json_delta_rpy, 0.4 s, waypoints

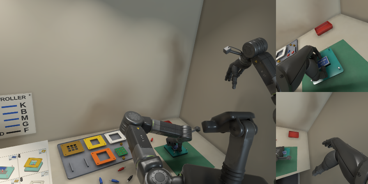R 545 -85 1293, 0 0 -100, 100 -1 0, 96, tips 15 -12 123, 21 106 124, 4 106 125, -13 107 122, -28 104 102. L 573 106 822, 11 -18 -98, -83 -56 1, 16, tips 17 -25 107, 18 -67 108, 6 -44 65, -10 -41 57, -22 -42 52. Base. Camera -459 280 1599, 92 8 -39, 14 -99 10

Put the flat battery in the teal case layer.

{"right": {"position": {"x": 0.1, "y": -0.4, "z": -0.1}, "rotation": {"roll": 0.0, "pitch": 0.1, "yaw": 0.0}}, "left": {"position": {"x": -1.1, "y": 2.1, "z": -5.5}, "rotation": {"roll": -0.7, "pitch": -0.1, "yaw": -0.2}, "grip": 0.01, "thumb": {"thumb_x": -0.2, "thumb_y": -2.3, "thumb_z": -1.5}, "index": {"index_x": 0.7, "index_y": 5.0, "index_z": -1.8}, "middle": {"middle_x": 0.0, "middle_y": -0.2, "middle_z": 0.7}, "ring": {"ring_x": -0.2, "ring_y": -0.2, "ring_z": -0.1}, "little": {"little_x": 0.4, "little_y": 0.0, "little_z": -0.2}}, "base": {"forward": 0.1, "left": -0.1, "turn_left": 0.0}}
